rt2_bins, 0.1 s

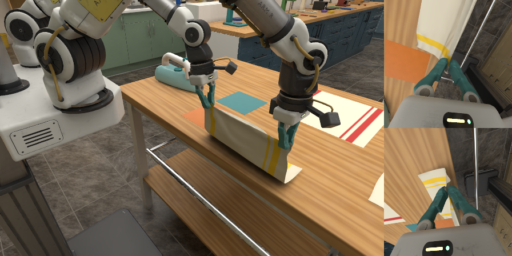R 370 -526 1025, 1 -5 -100, -100 0 -1, 2. L 369 -276 1027, 4 -24 -97, -99 -11 -2, 2. Camera -76 -713 1344, 55 63 -54, 75 -66 0

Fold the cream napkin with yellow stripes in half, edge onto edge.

0 136 128 120 128 128 128 245 137 128 120 127 127 128 255
